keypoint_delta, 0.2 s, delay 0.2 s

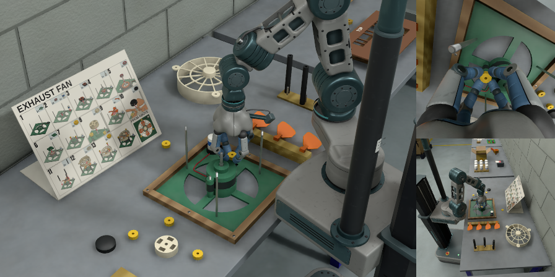R 61 1137 1355, 0 100 0, -85 0 -53, 20, tips 0 -20 158, 21 0 159, 0 20 158, -19 0 158. Base. Camera 2024, 0 63 78, 100 0 0

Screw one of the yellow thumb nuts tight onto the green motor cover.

R500500500487500474513500526t500519489i468500480m500470481r529500481 B500500500
